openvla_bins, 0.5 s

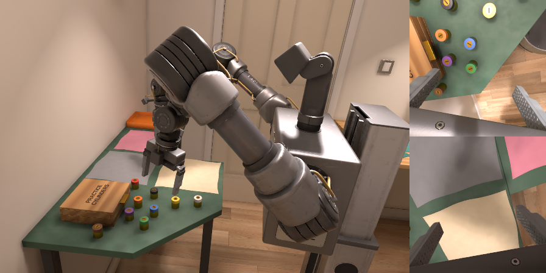R -182 -10 1224, -7 91 40, 20 -38 90, 110. L -134 134 858, -22 88 41, 82 39 -42, 110. Base. Camera 642, 7 -91 -40

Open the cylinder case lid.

128 128 128 128 128 128 255 112 131 142 153 57 128 229 128 128 128
